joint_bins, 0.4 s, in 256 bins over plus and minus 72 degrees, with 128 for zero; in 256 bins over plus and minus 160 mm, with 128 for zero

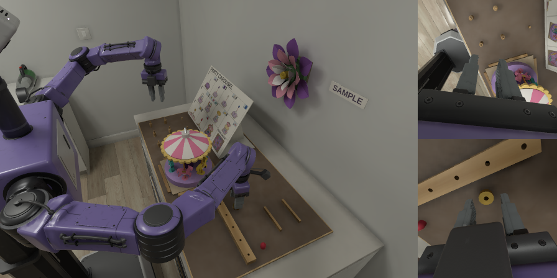R joints 96 41 75 75 -54 -97 -102, 601 -262 54, 0 0 -100, 28 96 0, 43. L joints 117 51 83 98 -26 -127 -30, 492 229 253, 0 0 -100, 84 -55 0, 30. Torso joints 741. Camera 280 -686 755, 35 70 -63, 89 -45 -1

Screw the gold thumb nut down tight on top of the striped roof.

125 128 128 127 125 131 115 115 128 128 128 128 128 128 128 82 128
